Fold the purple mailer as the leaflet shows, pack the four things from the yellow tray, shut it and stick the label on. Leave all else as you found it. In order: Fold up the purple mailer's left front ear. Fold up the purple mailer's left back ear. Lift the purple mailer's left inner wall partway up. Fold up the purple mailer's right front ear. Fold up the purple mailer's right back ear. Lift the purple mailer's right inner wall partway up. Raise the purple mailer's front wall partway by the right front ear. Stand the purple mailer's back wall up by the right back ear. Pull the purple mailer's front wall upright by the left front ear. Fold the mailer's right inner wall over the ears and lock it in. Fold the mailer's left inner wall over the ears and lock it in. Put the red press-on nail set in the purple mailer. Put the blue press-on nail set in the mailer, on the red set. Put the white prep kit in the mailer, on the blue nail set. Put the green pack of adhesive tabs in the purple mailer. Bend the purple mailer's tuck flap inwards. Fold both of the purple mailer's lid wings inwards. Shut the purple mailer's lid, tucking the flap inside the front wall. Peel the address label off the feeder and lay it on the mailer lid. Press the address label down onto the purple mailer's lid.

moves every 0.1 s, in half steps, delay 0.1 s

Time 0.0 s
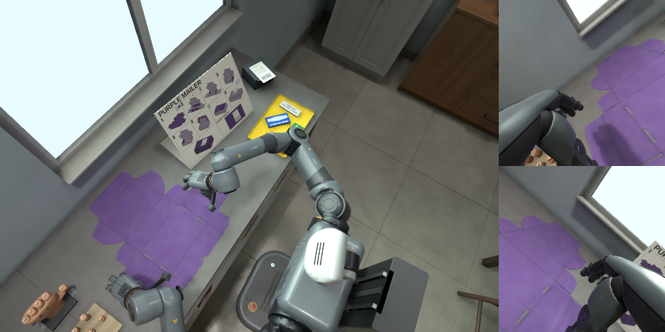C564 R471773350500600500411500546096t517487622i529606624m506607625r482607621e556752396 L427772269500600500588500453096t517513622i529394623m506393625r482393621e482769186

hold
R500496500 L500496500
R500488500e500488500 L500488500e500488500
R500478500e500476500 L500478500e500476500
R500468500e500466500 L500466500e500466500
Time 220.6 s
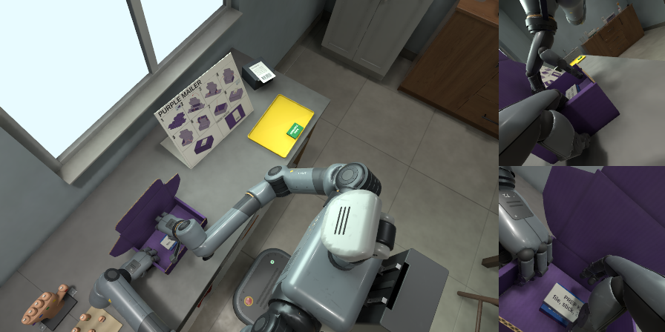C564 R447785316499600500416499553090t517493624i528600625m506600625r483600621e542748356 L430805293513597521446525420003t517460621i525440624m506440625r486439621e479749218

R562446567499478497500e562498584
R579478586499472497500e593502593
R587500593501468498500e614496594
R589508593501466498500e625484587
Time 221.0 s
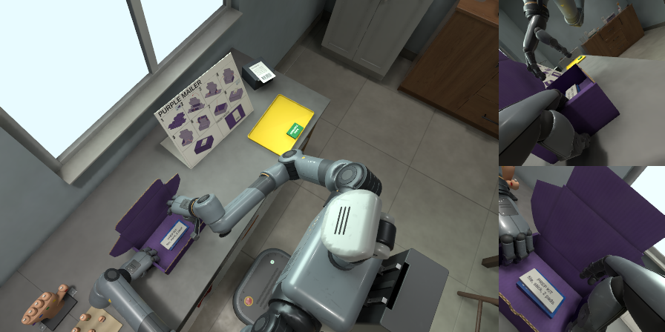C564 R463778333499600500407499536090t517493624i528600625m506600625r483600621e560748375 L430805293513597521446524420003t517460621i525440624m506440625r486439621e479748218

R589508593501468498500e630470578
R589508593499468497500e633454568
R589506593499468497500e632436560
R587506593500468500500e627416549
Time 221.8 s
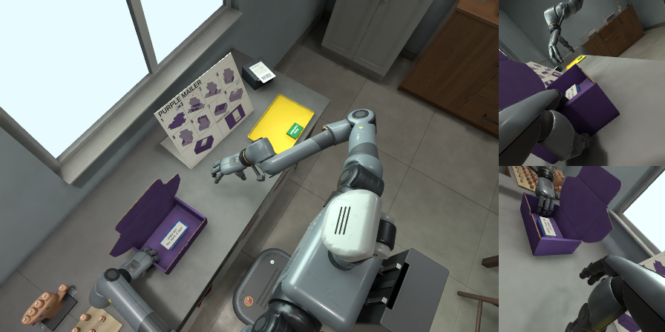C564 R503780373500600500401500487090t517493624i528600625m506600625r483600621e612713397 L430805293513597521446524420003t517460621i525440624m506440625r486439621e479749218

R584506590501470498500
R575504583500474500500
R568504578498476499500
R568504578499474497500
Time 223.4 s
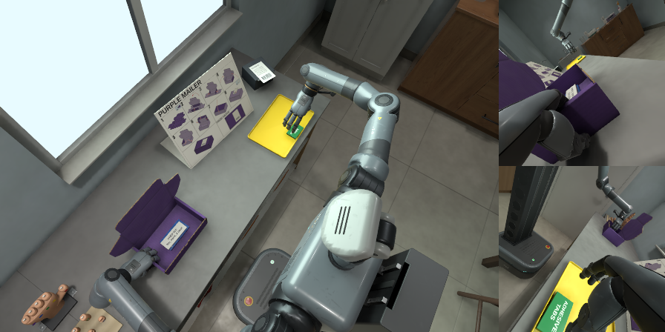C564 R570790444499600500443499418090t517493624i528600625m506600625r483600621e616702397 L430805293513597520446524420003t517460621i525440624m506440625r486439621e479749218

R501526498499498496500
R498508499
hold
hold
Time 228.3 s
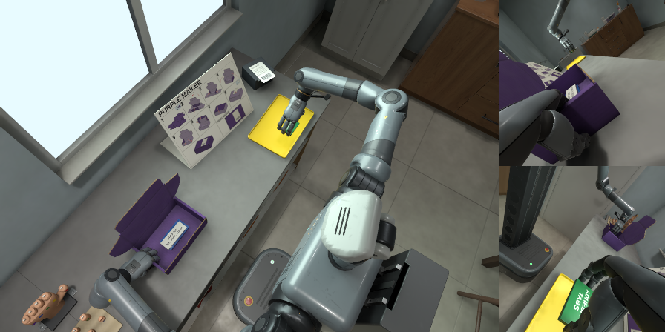C564 R556782428500600500444501417070t517504623i527590624m506591625r484588621e620691395 L430805293513597521446524420003t517460621i525440624m506440625r486439621e479749218

R403498406
R401496405
R403498406
R403498408
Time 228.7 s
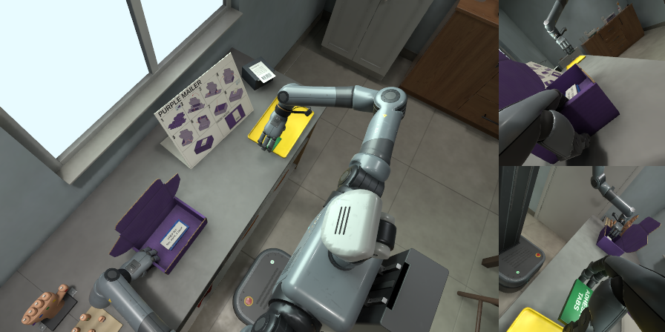C564 R536781407500600500444501417070t517504623i527590624m506591625r484588621e617693396 L430805293513597521446524420003t517460621i525440624m506440625r486439621e479748218

R403498406
R403496406
R403498406e451550515
R403498408e436552514
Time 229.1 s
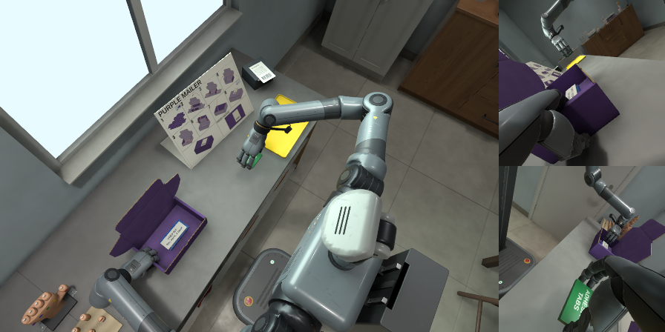C564 R515780386500600500444500417070t517504623i527590624m506591625r484588621e609704399 L430805293513597520446524420003t517460621i525440624m506440625r486439621e479748218

R403498408
R403498406500500500500
R403498406
R403498406
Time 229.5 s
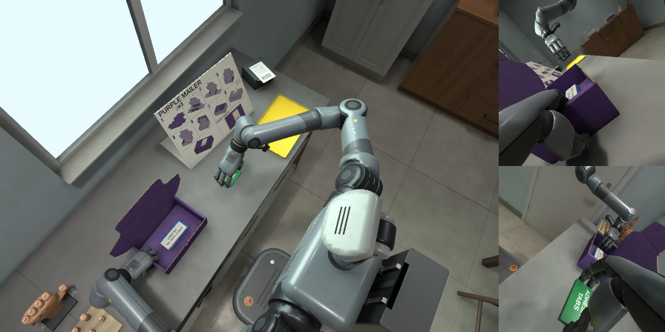C564 R495779365501600501444501417070t517504623i527590624m506591625r484588621e591717400 L430805293513597520446524420003t517460621i525440624m506440625r486439621e479749218

R403498406
R403498408
R404500408e394528470
R404500408e395522462
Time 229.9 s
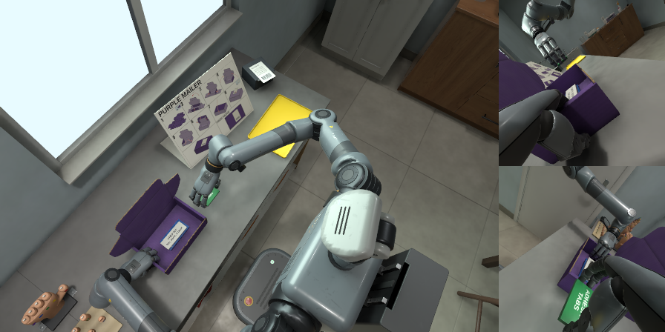C564 R474778344501600501444501417070t517504623i527590624m506591625r484588621e569725396 L430805293513597520446524420003t517460621i525440624m506440625r486439621e479749218

R403500408e393516453
R403500406
R406506411t502512501
R421542427
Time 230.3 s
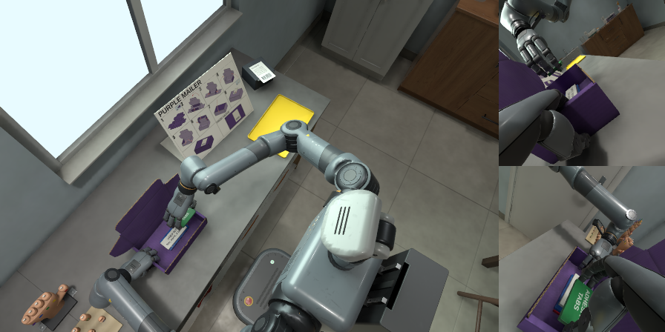C564 R454778324501600501444501417070t517504623i527590624m506591625r484588621e545728383 L430805293513597521446524420003t517460621i525440624m506440625r486439621e479749218

R443578449
R470586477499500502500
R489572496
R498546506
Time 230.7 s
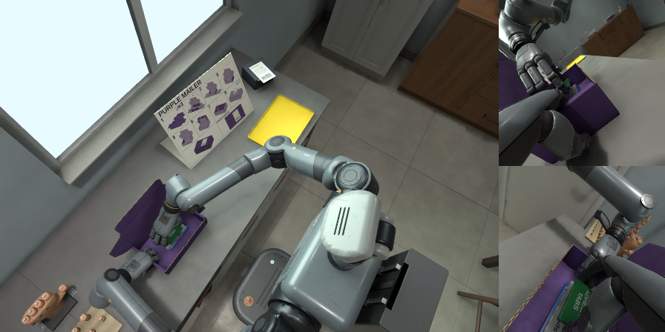C564 R447793316500600501445501417070t518504624i527590624m506590625r484588621e538733373 L430805293513597521446525420003t517460621i525440624m506440625r486439621e479749218

hold
hold
hold
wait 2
R497504501
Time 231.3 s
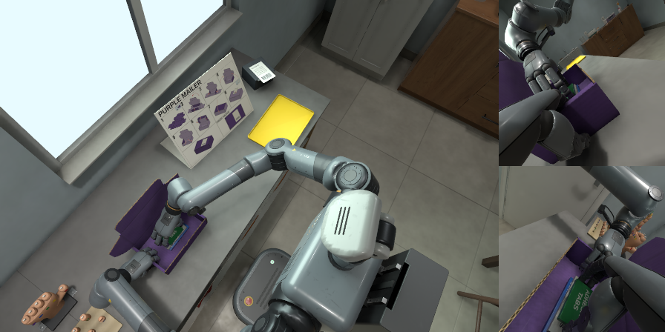C564 R447795317500600501444500417070t518504624i527590624m506590625r484588621e539734372 L430805293513597521446524420003t517460621i525440624m506440625r486439621e479749218

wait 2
Rt500512500
hold
R497504501
R497506501
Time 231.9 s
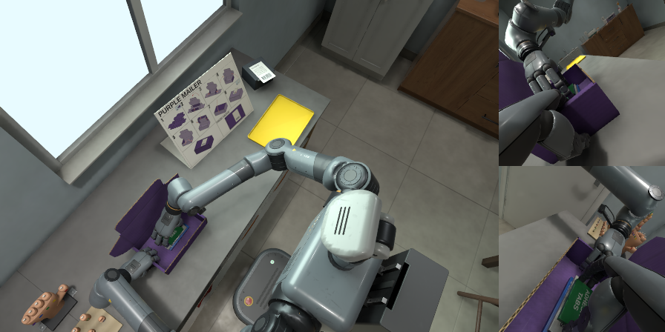C564 R447795317500600501444500417070t517504624i527590624m506591625r484588621e539734372 L430805293513597521446524420003t517460621i525440624m506440625r486439621e479749218

R497510501
R498512499
R498512499
R497502501
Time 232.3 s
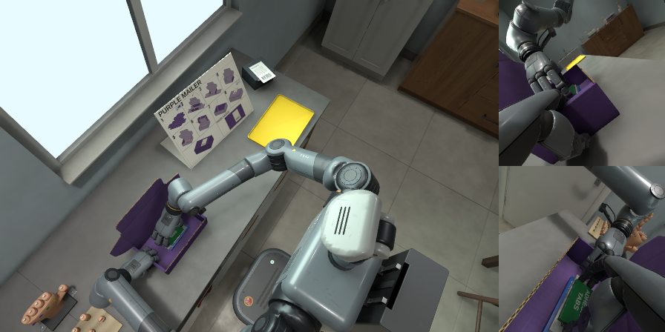C564 R447797317499600501445500417070t517504624i527590624m506590624r484588621e539735372 L430805293513597520446524419003t517460621i525440624m506440625r486439621e479749218

hold
R496502501
hold
hold
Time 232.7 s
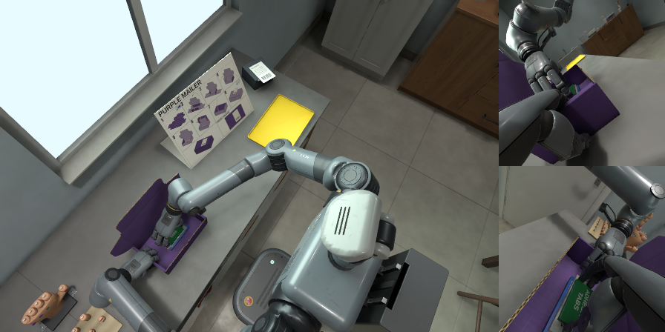C564 R447796317500600501444500417070t517504624i527590624m506590625r484588621e539734372 L430805293513597520446524419003t517460621i525440624m506440625r486439621e479749218

hold
Rt500511500
Rt500505500i500497500m500498500
Rt500499500i500501500m500501500r500501500
hold
Rt500499500i500502500m500502500r500502500
Rt500499500i500502500m500502500r500503500
Rt500497500i500503500m500504500r500504500
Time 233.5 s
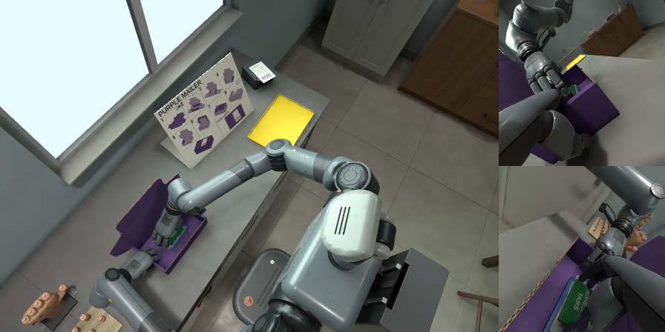C564 R447796317500600501445500417074t517501624i528592624m506592624r484589621e539734372 L430805293513597520446524419003t517460621i525440624m506440625r486439621e479749218

Rt500493500i501507500m500508500r499509500
Rt500495500m500508500
Rt500497500i500504500m500507500
Rm500504500
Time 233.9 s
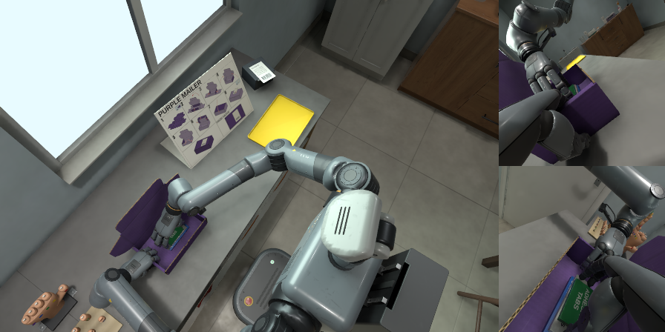C564 R447796317499600501444500417087t517496624i528598624m506599624r483598621e539734372 L430805293513597520446524419003t517460621i525440624m506440625r486439621e479749218

Rm500501500
Rm500498500
R497500501m500497500
R497498501t500499500
R501466498498502499500
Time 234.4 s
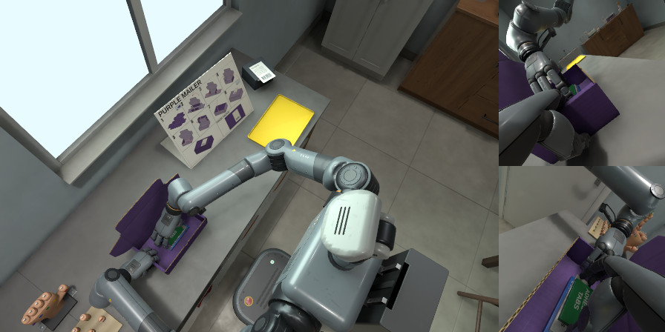C564 R447796317500600501444500417087t517495624i528599624m506599625r483599621e539734372 L430805293513597520446524420003t517460621i525440624m506440625r486439621e479749218

R507418492498506499500
R511400491499520502500
R510416495501538503500t500501500
R508438496499550502500
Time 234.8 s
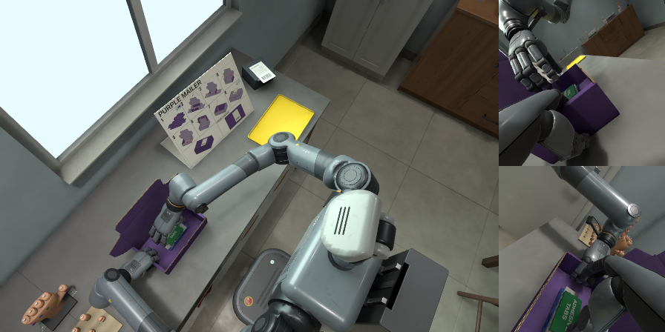C564 R449778316498600501432499427088t517494624i528599624m506599625r483599621e543731379 L430805293513597521446524420003t517460621i525440624m506440625r486439621e479749218

R504454495499552504500
R504464495498554506500
R501470496498554506500
R501472496499554504500
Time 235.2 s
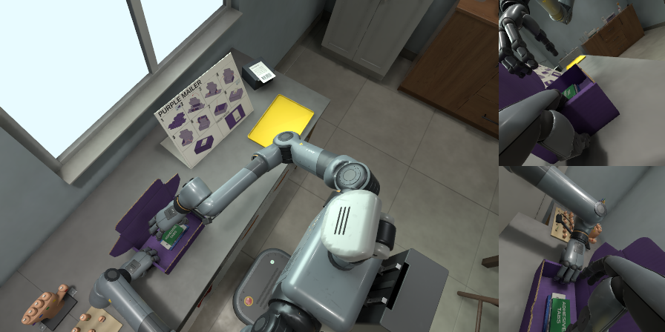C564 R451768315494600500409495459087t517495624i528599624m506599625r483599621e546735379 L430805293513597521446524420003t517460621i525440624m506440625r486439621e479749218

R501474496499554504500
R501476496499552504500
R503476497501552504500
R503474497501554504500
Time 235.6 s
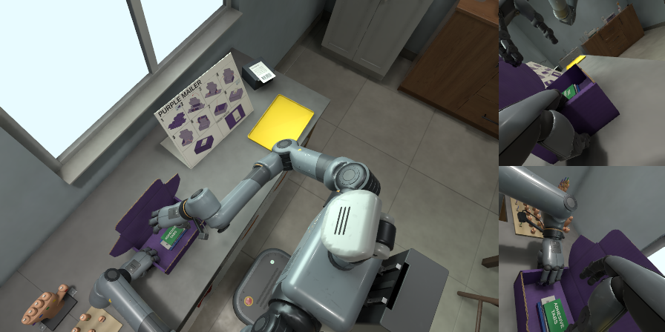C564 R452762314491600502400491498087t517495624i528599624m506599625r483599621e545740373 L430805293513597521446524420003t517460621i525440624m506440625r486439621e479749218

R501474496499554504500
R499476496499552504500
R501476496501552504500
R501478496501546503500e466488469
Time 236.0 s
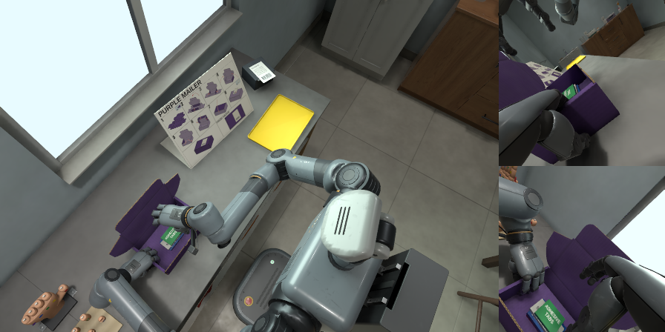C564 R453756313488599505408487538087t517495624i528599624m506599625r483599621e540742364 L430805293513597521446524420003t517460621i525440624m506440625r486439621e479749218

R499482496499534502500e467474487
R496490499500520500500e478478497
R497498501501508498500e490490499
R497502501
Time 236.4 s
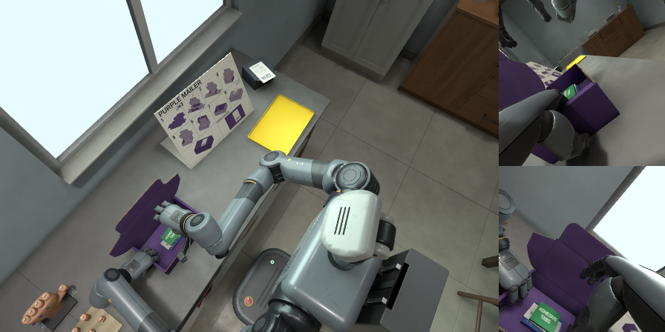C564 R453753313489599507417487553087t517495624i528599624m506599625r483599621e535738363 L430805293513597521446524420003t517460621i525440624m506440625r486439621e479749218

R496502501500500500500
Ri500498500
R490488505501500503500t500506500i499493500m500494500r501494500
R480468510504500506500t500512500i499487500m500488500r501489500
R474454514506500506500i499487500m500488500r501488500
